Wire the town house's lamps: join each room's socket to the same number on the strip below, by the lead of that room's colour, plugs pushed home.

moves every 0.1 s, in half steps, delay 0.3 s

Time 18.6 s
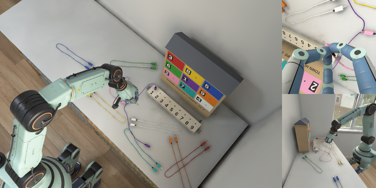C567 R497783362535593492455525586001t500496643i510503645m489503646e419683315

R564494541550538516500
R562502551550538516500
R557514560550538516500
R552528562550536516500
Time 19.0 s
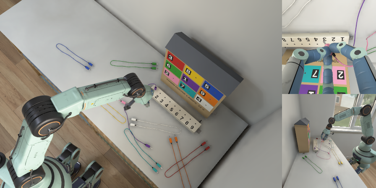C567 R513779364525595518481487597001t500496643i510503645m489503646e428686312

R536552548545532514500
R520578530540528514500
R507584513529520510500i478493486m523492485
R499578502516512504500
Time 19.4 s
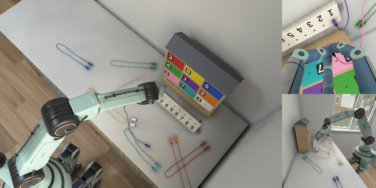C567 R526781377523586545512452587001t500496643i510503645m489503646e439693314

R496548500508506502500
R496516500
hold
hold
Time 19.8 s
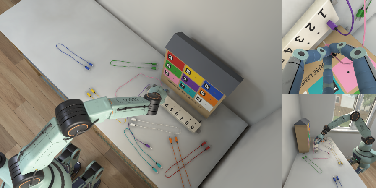C567 R529798381526577558529436571001t500496643i510503645m489503646e446701316

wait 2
Rt500507496m524493485
R499500502
hold
Ri477494486
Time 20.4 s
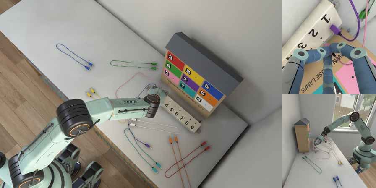C567 R529800381526576559530435570001t500496643i510503645m489503646e447701316

hold
hold
R498504499497500501500
R498508499
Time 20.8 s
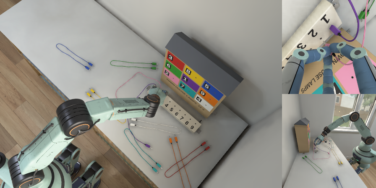C567 R529800381526576559530435570001t500496643i510503645m489503646e447701316

R500510500497500501500m524493485
R502512501
R502514501
R502514501
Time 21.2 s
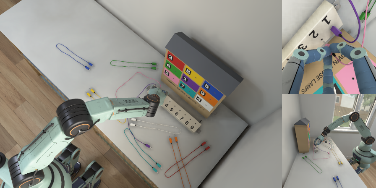C567 R528800381525577558530436571001t500496643i510503645m489503646e447701316

R500510500t500506497
Rm524493485
hold
hold
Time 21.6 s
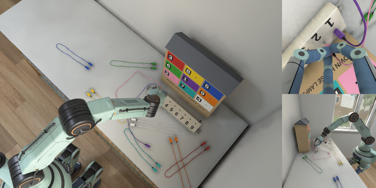C567 R529803381525578558530437571001t500497643i510504645m489504646e448703317

R501512503m524493485
R501518503
R503522504
R503524504
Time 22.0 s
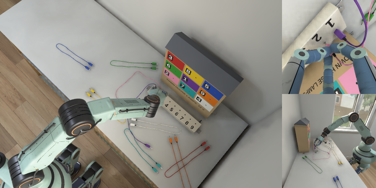C567 R529803381525578558530437571001t500497643i510504645m490504646e448703317

R502524505t500504498
Rt500506495i480489486m521488486
R500514504t500506496
R501506503
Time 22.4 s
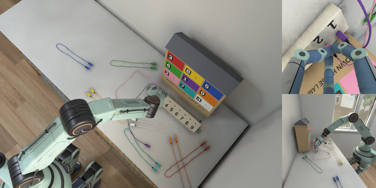C567 R529805381526577558530436571001t500498642i510506646m490506646e449704317

R499502502
Rt500508495i480491488m521491487
hold
hold
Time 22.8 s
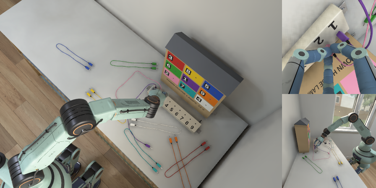C567 R529805381525578558530437571001t500497642i510504645m489504646e449704317

R501502503t500504497i489496494m511496494
R501500503t500499500i499500500m501500500
R499498502t500498500i502501500m498501500
R500496500t500496500i503502500m497502500
R500490500t500491502i505504500m495504500
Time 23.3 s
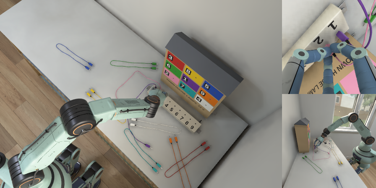C567 R529805381525578558530437571001t500497642i511504645m489504646e449704317

R500486500t500488503i505505500m495505500
R500490500i503504501m497504501
Rt500494503
Rt500497502
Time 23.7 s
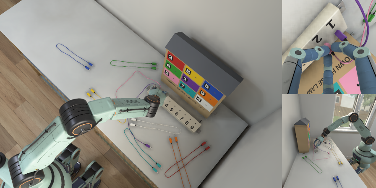C567 R529804381525578558530437571012t500490643i515506646m485506646e448703317

Rt500498501m501500500
hold
hold
R501500498
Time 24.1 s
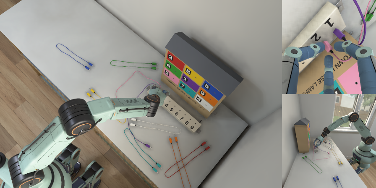C567 R529803381525578558530437572022t500482647i517509646m483509647e448703317

hold
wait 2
R501498503487500507500
R502496505474500512500
R502494505469500513500
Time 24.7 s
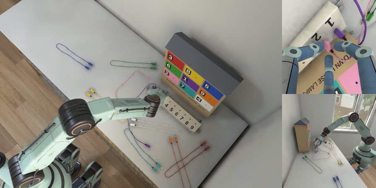C567 R529803381525578558530437571022t500481647i517509647m483509647e448703317

R502494505469500513500
R503496504469502513500
R503496504469502513500
R504496504469502513500
